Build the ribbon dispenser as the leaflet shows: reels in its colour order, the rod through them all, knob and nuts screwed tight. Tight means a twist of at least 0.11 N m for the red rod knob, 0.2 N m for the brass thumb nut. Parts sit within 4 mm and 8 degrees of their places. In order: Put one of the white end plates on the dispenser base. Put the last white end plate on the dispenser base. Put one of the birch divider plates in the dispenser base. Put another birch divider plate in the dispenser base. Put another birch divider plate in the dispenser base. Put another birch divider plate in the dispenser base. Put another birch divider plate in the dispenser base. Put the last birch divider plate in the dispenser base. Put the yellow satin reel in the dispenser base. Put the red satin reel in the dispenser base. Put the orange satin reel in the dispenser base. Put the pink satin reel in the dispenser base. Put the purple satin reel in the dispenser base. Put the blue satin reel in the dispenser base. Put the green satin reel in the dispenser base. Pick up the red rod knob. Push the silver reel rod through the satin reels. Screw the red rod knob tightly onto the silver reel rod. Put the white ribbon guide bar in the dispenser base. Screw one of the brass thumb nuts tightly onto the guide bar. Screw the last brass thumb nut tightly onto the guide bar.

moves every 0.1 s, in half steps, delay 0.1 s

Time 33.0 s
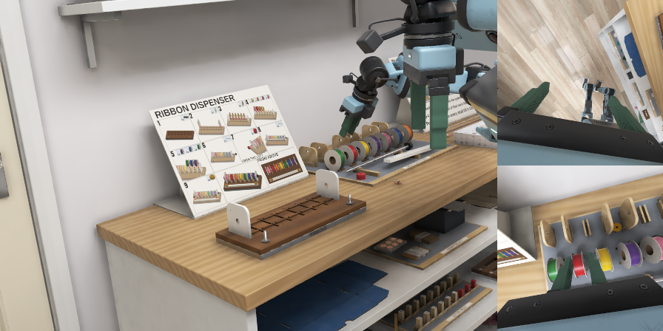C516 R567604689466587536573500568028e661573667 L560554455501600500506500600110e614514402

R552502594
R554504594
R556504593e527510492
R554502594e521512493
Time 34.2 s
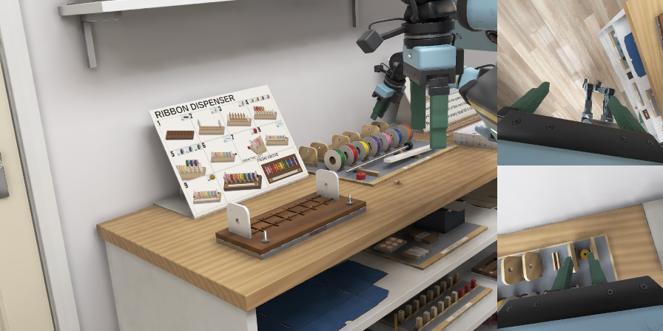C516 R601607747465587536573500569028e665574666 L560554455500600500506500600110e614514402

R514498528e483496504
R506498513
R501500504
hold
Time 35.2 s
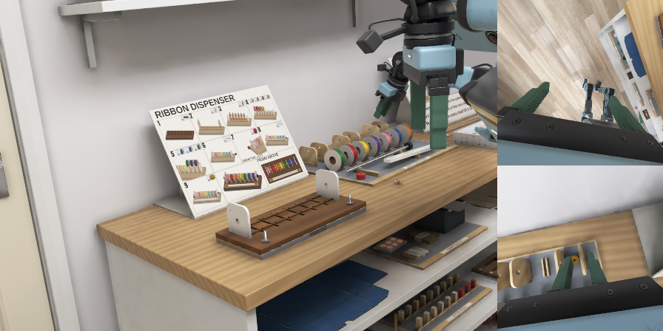C516 R603608751466587536573500569028e663574666 L560554455501600500506500600110e614514402

R500538500
R502542500
R502540500
R500532500
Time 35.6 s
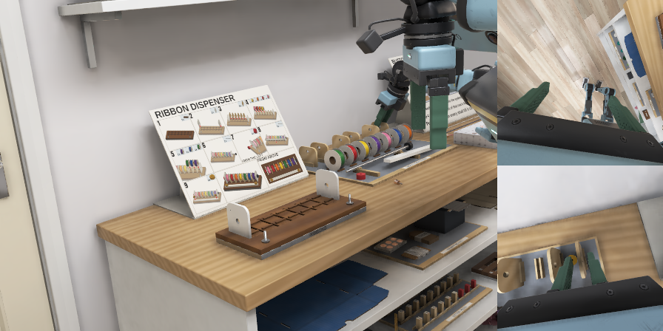C516 R603616751466587536573500569028e664575666 L560554455501600500506500600110e614514402

R500520500
hold
R500502500
R500500500500500500472
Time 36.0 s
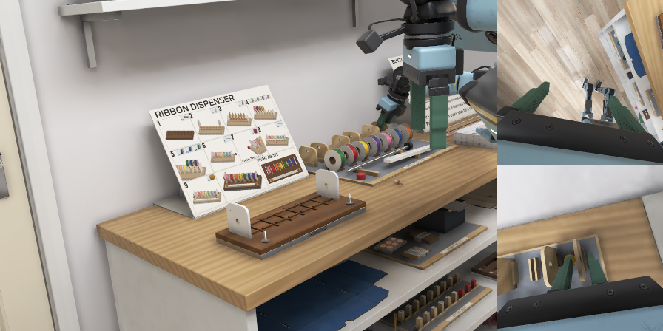C516 R603619751466587537573500569028e664575666 L560554455501600500506500600110e614514402

hold
hold
hold
hold
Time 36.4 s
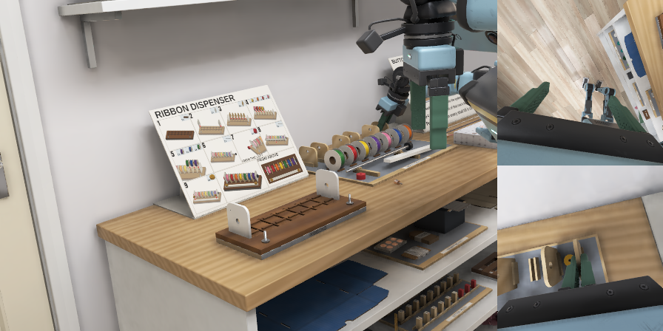C516 R603619751466587536573500569005e664575666 L560554455501600500506500600110e614514402

R500494500
R500484500
R500470500
R500460500
R500448500e492496501
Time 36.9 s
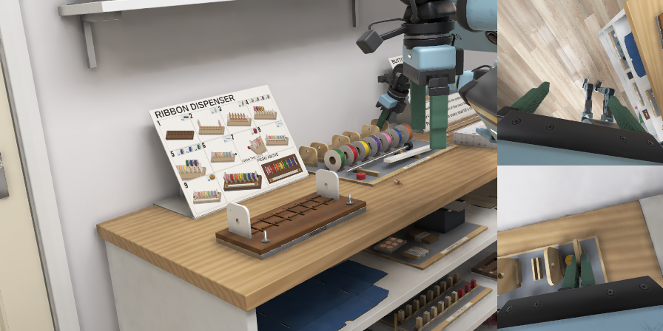C516 R603615751466587536573500569005e664574666 L560554455501600500506500600110e614514402

R500438500e488498502
R498438500
R498448500
R500464500
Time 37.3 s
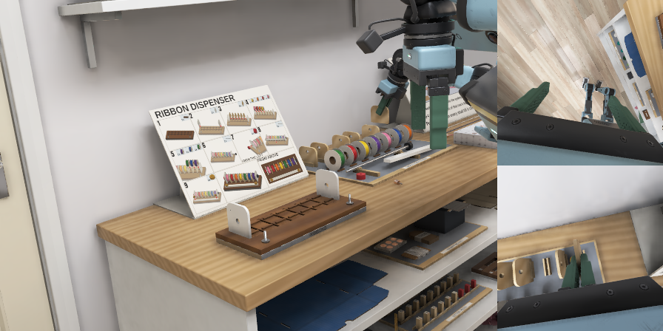C516 R603602751465587536573500569005e661573667 L560554455501600500506500600110e614514402

R500478502
hold
R500498500
hold
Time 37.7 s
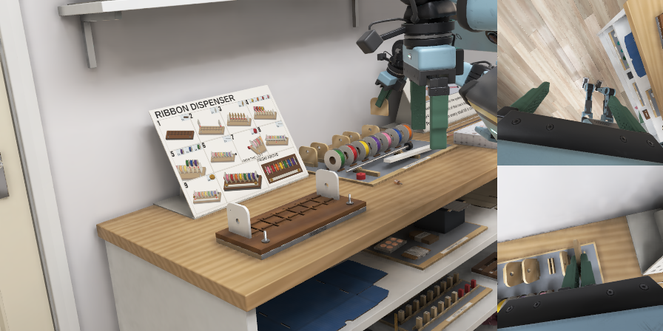C516 R603598751466587536573500569005e660572667 L560554455501600500506500600110e614514402

hold
hold
hold
R495500491
R491498479
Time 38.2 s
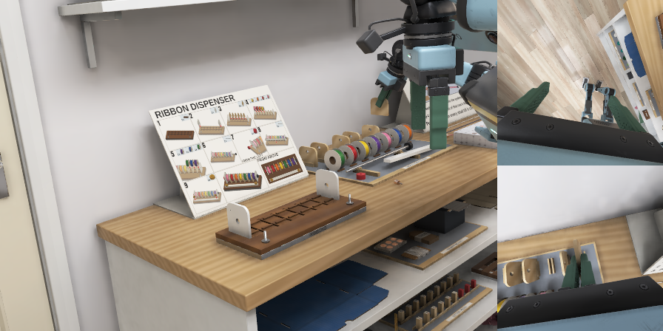C516 R603598750466587536573500569005e661572667 L560554455501600500506500600110e614514402

R483498459
R474500442
R466500425e532514490
R460498410e530516490
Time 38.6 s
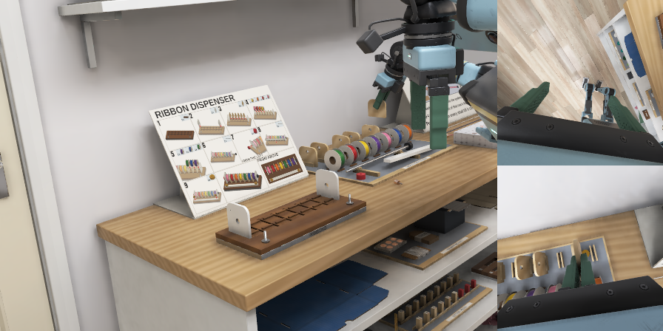C516 R597597738466586537573499568005e667574665 L560554455501600500506500600110e614514402

R457498401498500500500e523510493
R455498401e517504494
R455498401e508500497
R455498401
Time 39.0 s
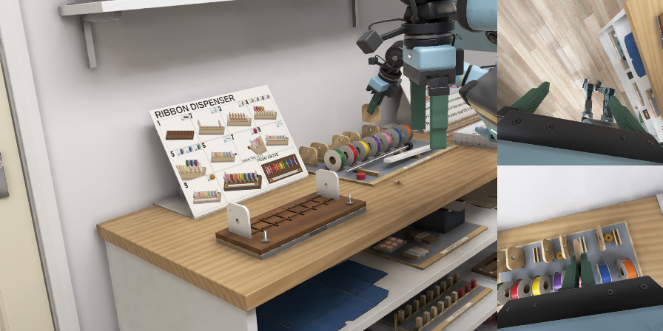C516 R589597720466586537573500568005e671575664 L560554455501600500506500600110e614514402

R457498401e494500501
R457498401e487500504
R455498401e477494507
R455498401e466490509
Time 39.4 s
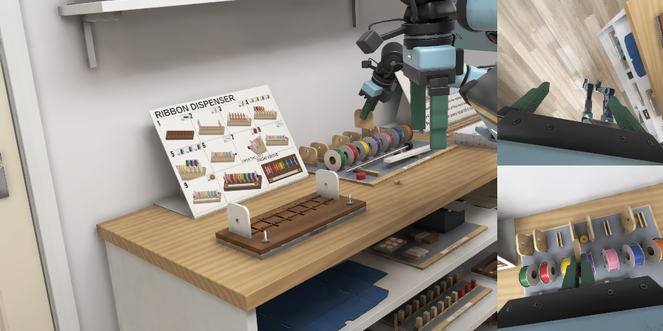C516 R578596696466586537573500568005e669575665 L560554455501600500506500600110e614514402

R455498401e462492509
R457498401
R457496403498502500500
R457498403
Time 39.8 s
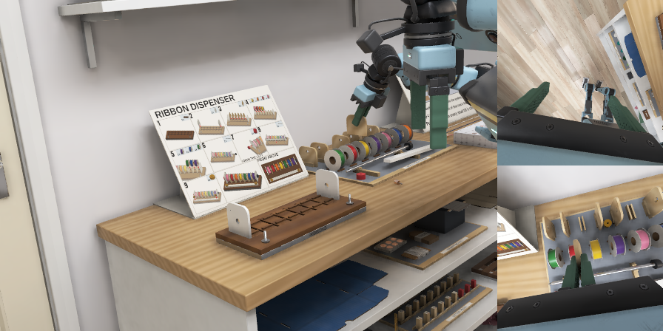C516 R569596675466586537574500568005e660572667 L560554455501600500506500600110e614514402

R457498403500500498500
R457498403
R457498403
R457496403
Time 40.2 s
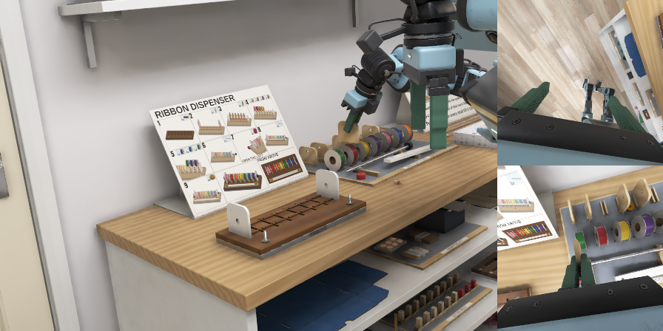C516 R559595653466586537574500568005e643568668 L560554455501600500506500600110e614514402

R455496403
R455498403e402476480
R457498403e401472472
R457496403500502500500
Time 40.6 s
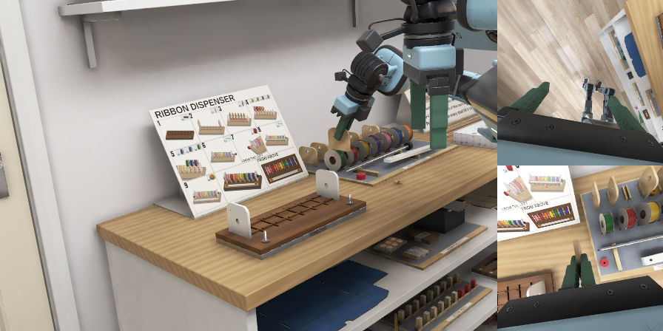C516 R549595632466587537574500568005e622563664 L560554455501600500506500600110e614513402

R457496403
R455496403
R457498403e407478443
R457498401e416460436
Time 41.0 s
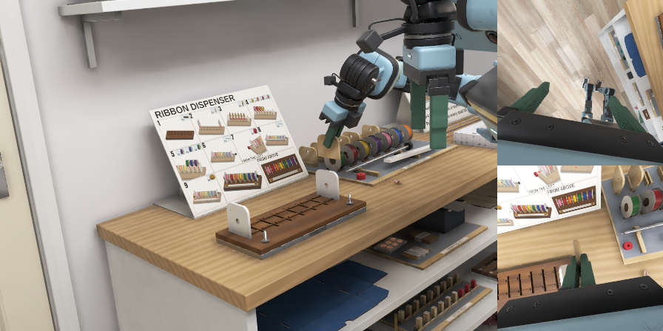C516 R539594611467587537574500567005e600559654 L560554455500600500506500600110e614514402

R455498401e423446427
R458496409500500498500e431456426
R472496440497500490500e453474445
R488502472495498479500e476480466
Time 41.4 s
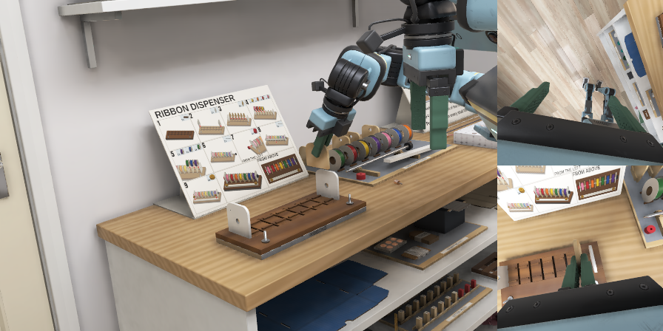C516 R531593592470588537574497567005e586550639 L560554455501600500506500600110e614514402

R497530495496498483500e493490489
R500558502e496510499
R500568500
R502564500
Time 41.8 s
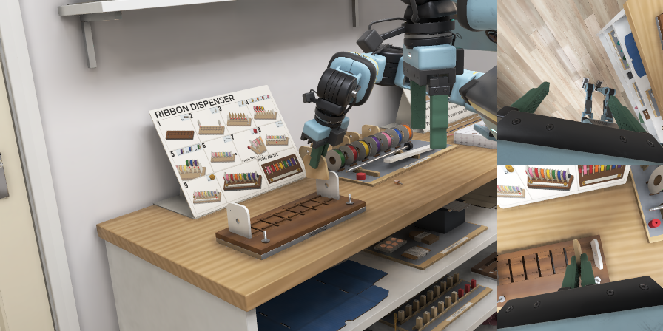C516 R531603592476590535574493567005e584551638 L560554455500600500506500600110e614514402

R502548500
R500532500
R500514500
R500504500
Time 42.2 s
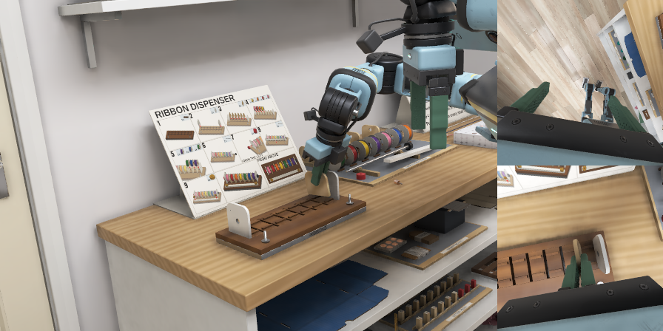C516 R531611592476590535573493567005e583555638 L560554455501600500506500600110e614514402

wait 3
R498498502
R496498501
R496500501
R496506499
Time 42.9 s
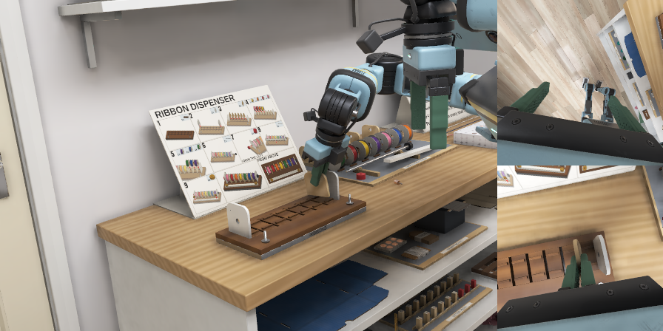C516 R530611592476590535574493567005e583555638 L560554455501600500506500600110e614514402

R498510500
R500514500
R500514500
R500512500
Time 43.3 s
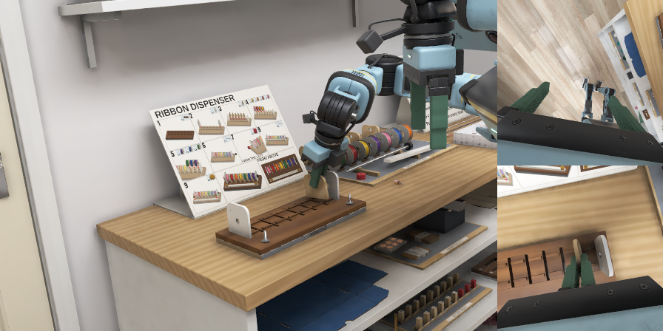C516 R530613592476590535573493567005e583556638 L560554455501600500506500600110e614514402

R498508500
R496504499
R494504501498500500500
R494504501
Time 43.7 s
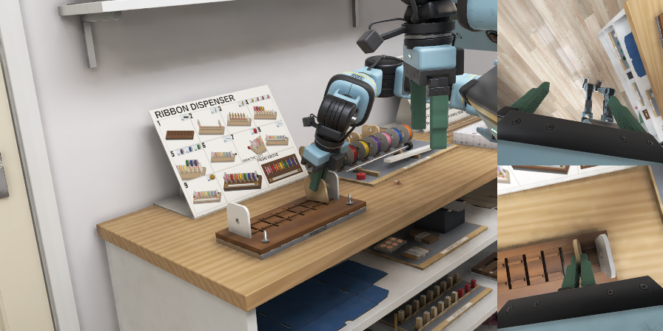C516 R529614592476590535574493567005e582557638 L560554455500600500506500600110e614514402

R498502500501500506500
R500502498502500512500
R500504500502500516500
R502506500502500514500
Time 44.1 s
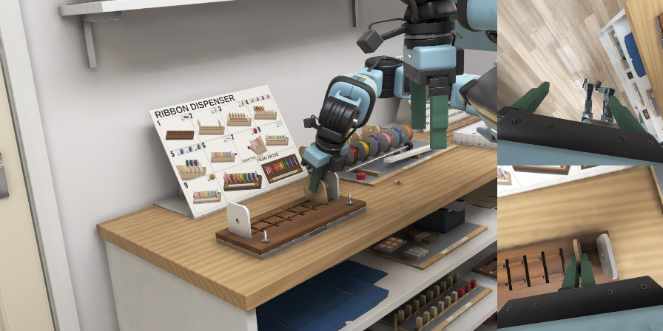C516 R529615592472589536574496567005e583557639 L560554455500600500506500600110e614514402

R502510500501500510500
R500512500
R500512500
R500512500
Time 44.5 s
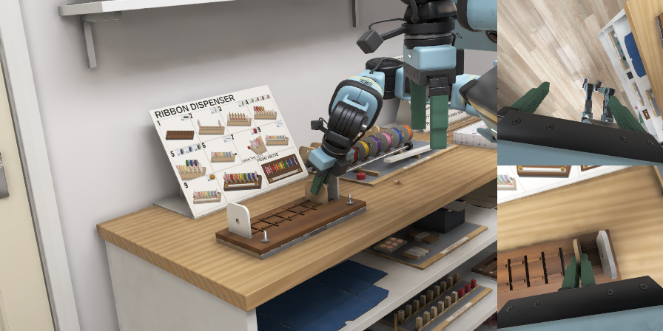C516 R530617592467587537574500567005e583558639 L560554455501600500506500600110e614514402

R500508500
hold
hold
R500504500500500498515
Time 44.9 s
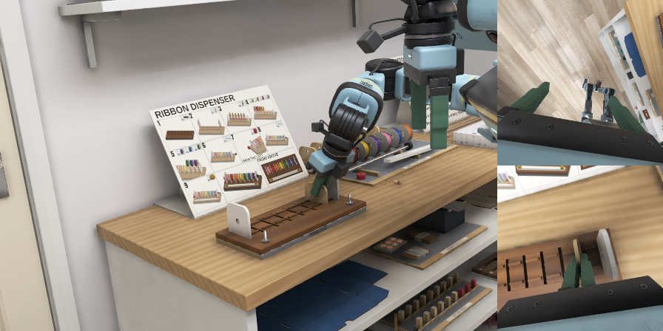C516 R530618592466587537574500567005e583559639 L560554455500600500506500600110e614514402

hold
R500504500
hold
hold
hold
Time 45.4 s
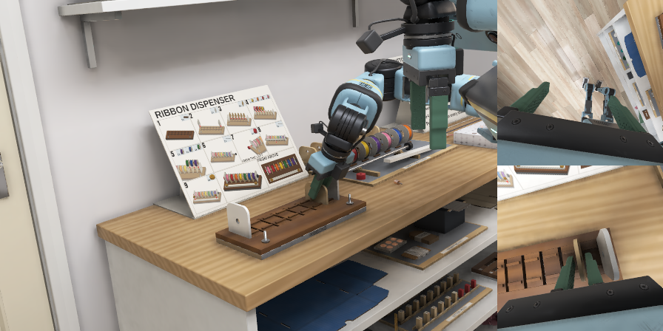C516 R530618592467587537574500567020e583559639 L560554455501600500506500600110e614514402

hold
R500488500e504488503
R500474500e504482501
R500454500e506476501
R501436504e511472506
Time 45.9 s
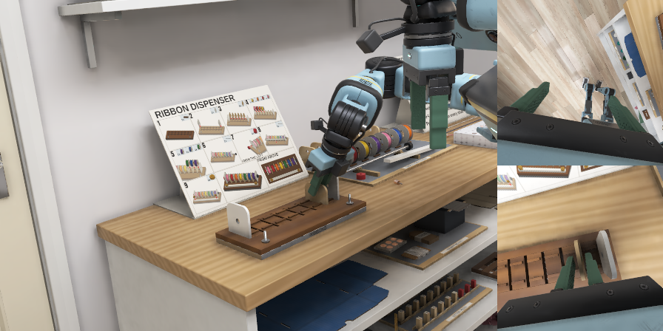C516 R530615592467587537574500567020e584556639 L560554455501600500506500600110e614514402

R509426523e527470522
R520434547500500500508e543474536
R530460573
R540490592
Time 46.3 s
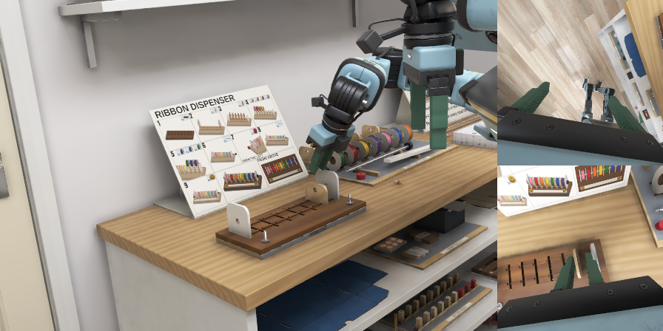C516 R532601597467587537574500567028e589551643 L560554455501600500506500600110e614514402

R542504603
R542506603500498500500
R543506601
R542506603e601530546
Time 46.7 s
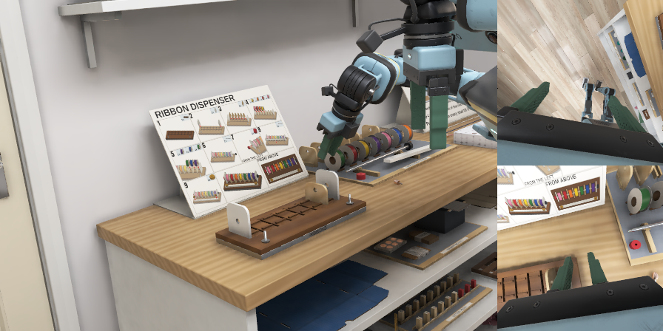C516 R542601621466587537574500568028e613558661 L560554455501600500506500600110e614514402

R543506601e602530538
R543506601500500500500
R542506603
R542506603
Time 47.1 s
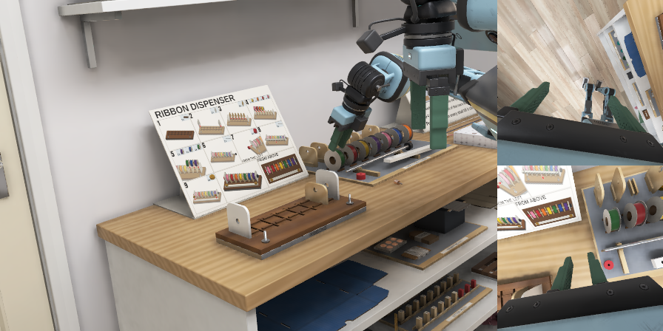C516 R552602643466587536574500568028e635566667 L560554455501600500506500600110e614514402

R543504601
R543504601500500500500
R542504603e575534494
R540506602e566536493
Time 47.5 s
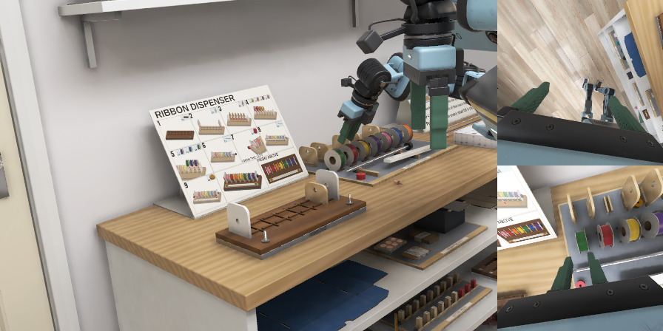C516 R561603665466587536574500568028e654573668 L560554455501600500506500600110e614514402

R540506602
R540506602
R542504603
R542504603502500502500e534518491
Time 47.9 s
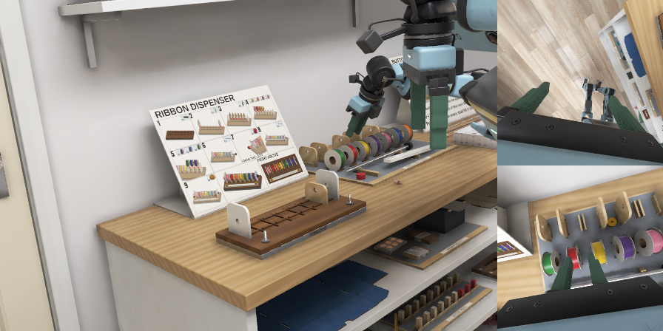C516 R570604688467587536574500568028e664578666 L560554455501600500506500600110e614514402

R543506601e527514492
R542506603e519502495
R542504603e512490498
R542504603e502494500
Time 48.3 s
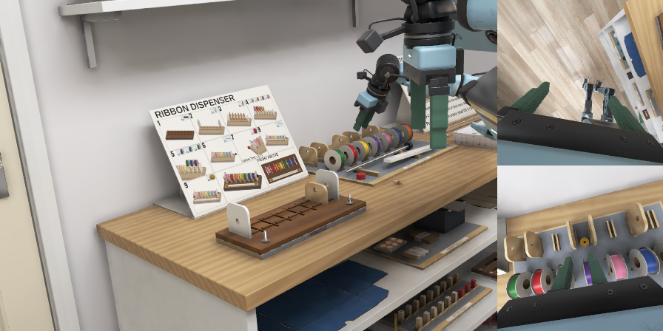C516 R580605710466587536573500568028e669579664 L560554455500600500506500600110e614514402

R542504603e496496501
R539504598e485498504
R534504588502498500500
R528502573
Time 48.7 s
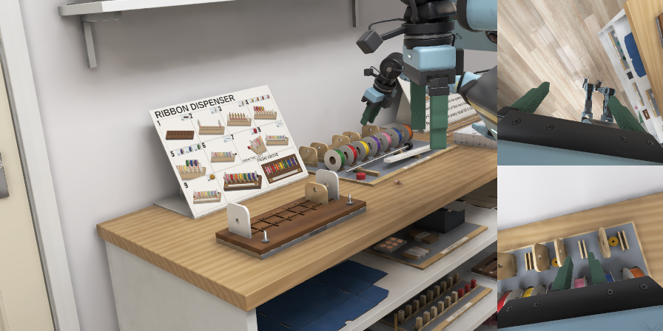C516 R589607732466587536573500568028e666578665 L560554455501600500506500600110e614514402

R519500551
R512500530
R504500513
hold
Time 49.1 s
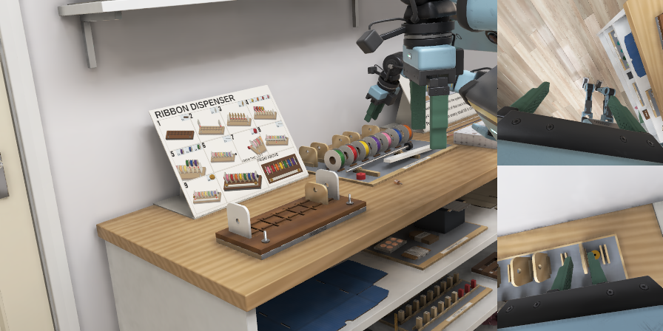C516 R593607741466587536573500569028e664576666 L560554455500600500506500600110e614514402

hold
R500500500
hold
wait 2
R500510500
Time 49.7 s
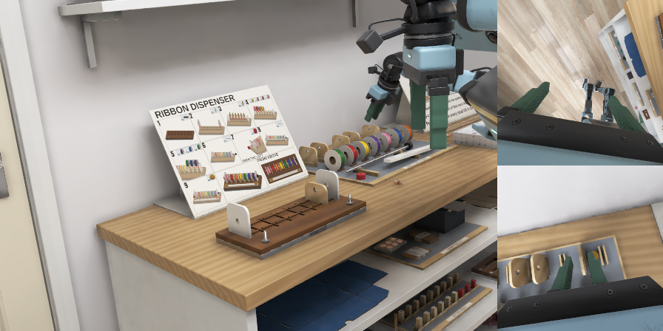C516 R593607742466586537573500569028e664576666 L560554455501600500506500600110e614514402

R500524502
R500542502
R500552500
R500544500e506510497
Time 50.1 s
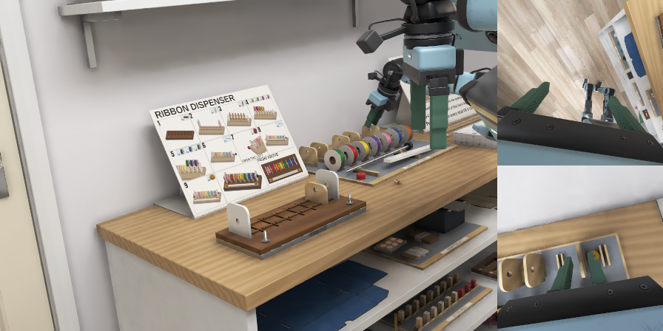C516 R593613742466587537573500569028e664577666 L560554455501600500506500600110e614514402

R500530500e502510498
R500514500
hold
hold
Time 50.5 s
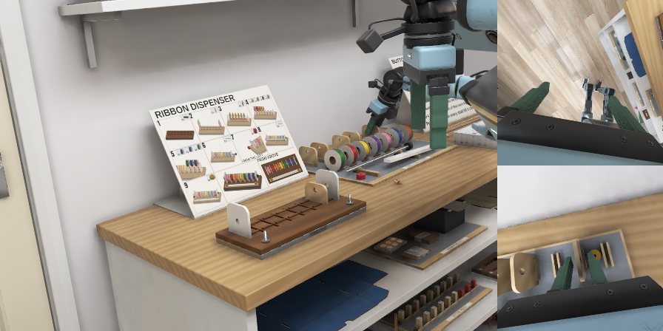C516 R593619742466586537573500569028e665578665 L560554455501600500506500600110e614514402

R500500500500502500472
hold
hold
hold
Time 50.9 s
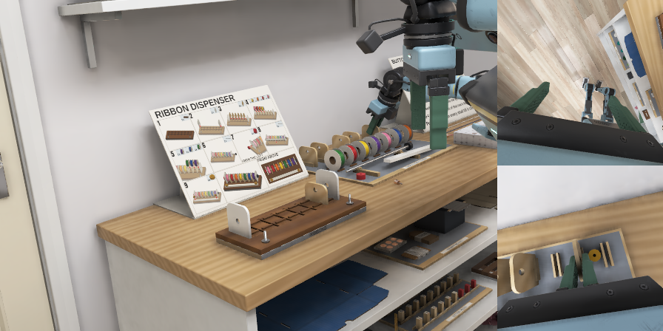C516 R593619742466586537573500568006e665578665 L560554455501600500506500600110e614514402

hold
R500500500
hold
R500494500
R500484500
R500470500
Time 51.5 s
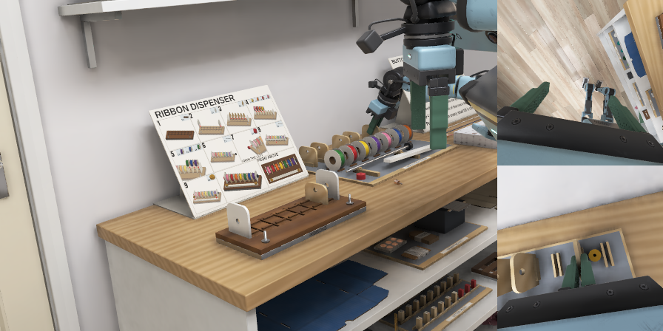C516 R593619742466586537573500568005e665578665 L560554455501600500506500600110e614514402

R500458500
R500446500
R500438500
R500440500
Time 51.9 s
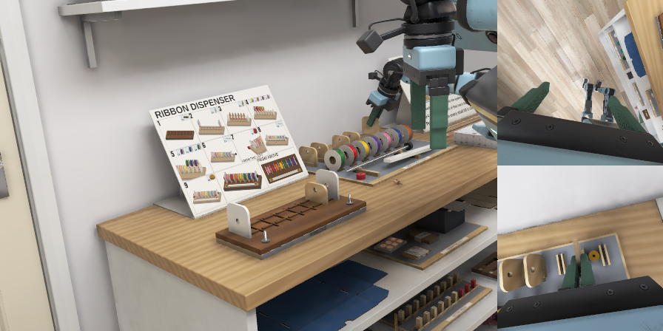C516 R593608742466586537573500568005e664576666 L560554455501600500506500600110e614514402

R500450500e483496504
R500464502
R498478502
R500492500
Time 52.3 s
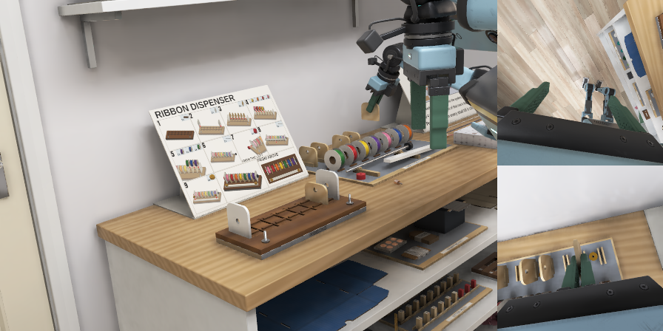C516 R593599742466586537573500568005e661575667 L560554455501600500506500600110e614514402

hold
hold
hold
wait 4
R497498492
